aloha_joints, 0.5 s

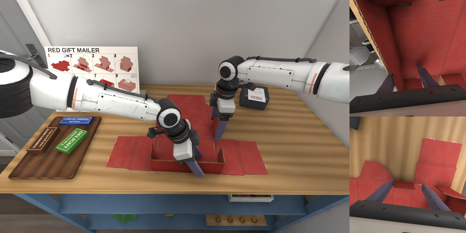R joints 93 23 -109 65 100 -75 -46, 579 -167 899, 1 0 -100, -100 6 -1, 101. L joints 95 9 -119 88 110 -40 -24, 429 -85 869, -4 -41 -91, 100 -3 -3, 64. Torso joints 398. Base. Head 0 44. Camera 149 1 1371, 72 0 -69, 0 -100 0
[1.665, 0.164, -2.078, 1.544, 1.919, -0.692, -0.417, 0.50, 1.618, 0.393, -1.896, 1.130, 1.741, -1.305, -0.807, 0.79, 0.398, 0.000, 0.000, 0.000, 0.001, 0.768]

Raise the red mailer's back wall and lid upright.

[1.621, 0.153, -2.070, 1.495, 1.951, -0.723, -0.466, 0.50, 1.678, 0.453, -1.873, 1.268, 1.769, -1.384, -0.745, 0.78, 0.397, 0.000, 0.000, 0.000, 0.001, 0.767]
